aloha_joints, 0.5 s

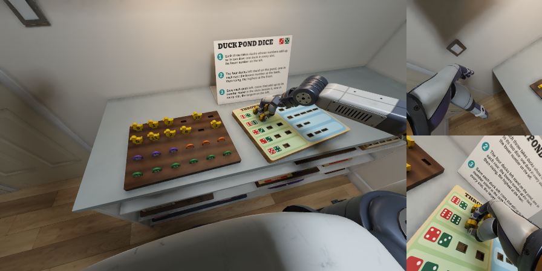R joints 89 87 -95 114 70 -50 29, 503 -409 848, 0 0 -100, 100 10 0, 10, tips 16 32 125, 24 57 126, 7 57 126, -10 43 56, -22 42 51. L joints 119 49 -74 67 81 -97 17, 607 380 1218, 0 0 -100, -100 0 0, 96, tips 15 12 123, 21 -106 124, 4 -106 125, -13 -107 122, -28 -104 102. Torso joints 579. Base. Head -15 51. Camera 123 -19 1285, 61 -16 -78, -25 -97 0
[2.074, 0.856, -1.296, 1.174, 1.419, -1.687, 0.296, 1.00, 0.015, 0.012, 0.123, 0.021, -0.106, 0.124, 0.004, -0.106, 0.125, -0.013, -0.107, 0.122, -0.028, -0.104, 0.102, 1.545, 1.514, -1.660, 1.990, 1.226, -0.880, 0.503, 0.11, 0.016, 0.032, 0.125, 0.024, 0.057, 0.126, 0.007, 0.057, 0.126, -0.010, 0.043, 0.056, -0.022, 0.042, 0.051, 0.579, 0.000, 0.000, 0.000, -0.255, 0.893]

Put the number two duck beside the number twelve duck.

[2.074, 0.856, -1.296, 1.172, 1.420, -1.687, 0.295, 1.00, 0.015, 0.012, 0.123, 0.021, -0.106, 0.124, 0.004, -0.106, 0.125, -0.013, -0.107, 0.122, -0.028, -0.104, 0.102, 1.599, 1.491, -1.583, 2.033, 1.268, -1.008, 0.534, 0.38, 0.015, 0.021, 0.125, 0.024, 0.072, 0.125, 0.007, 0.072, 0.126, -0.010, 0.041, 0.061, -0.021, 0.039, 0.057, 0.579, 0.000, 0.000, 0.000, -0.255, 0.893]
